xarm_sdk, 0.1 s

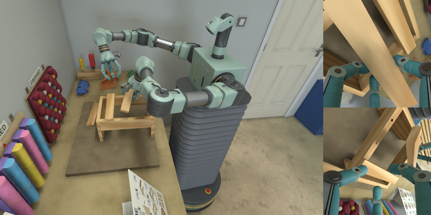R 568 -218 313, -21 45 -87, -3 89 46, 46, tips 0 -29 147, 28 17 146, -27 16 146. L 479 -67 270, 29 -31 -90, 91 -20 36, 37, tips 0 40 146, 13 -14 142, -13 -14 142. Base. Camera 556 827 900, -22 -75 -63, -97 24 6
right.set_servo_cartesian([568.2, -217.8, 313.1, 152.0, -9.8, -173.1])
right.set_gripper_position(275)
right.move_thumb(0.0, -28.5, 146.5)
right.move_index(28.2, 16.5, 146.1)
right.move_middle(-27.2, 16.1, 146.4)
left.set_servo_cartesian([479.1, -66.8, 270.0, 158.4, 13.2, 72.7])
left.set_gripper_position(219)
left.move_thumb(0.0, 40.1, 146.4)
left.move_index(13.3, -14.4, 142.3)
left.move_middle(-12.9, -14.4, 141.9)
base.move(0.0, 0.0, 0.0)

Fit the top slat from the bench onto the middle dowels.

right.set_servo_cartesian([587.3, -231.1, 285.9, 166.3, -3.4, -168.7])
right.set_gripper_position(228)
right.move_thumb(0.0, -23.5, 146.5)
right.move_index(25.2, 14.5, 146.1)
right.move_middle(-23.2, 13.1, 146.4)
left.set_servo_cartesian([494.4, -68.4, 249.2, 171.5, 5.2, 81.8])
left.set_gripper_position(128)
left.move_thumb(0.0, 9.3, 135.1)
left.move_index(17.2, 5.5, 138.9)
left.move_middle(-17.8, 4.6, 138.8)
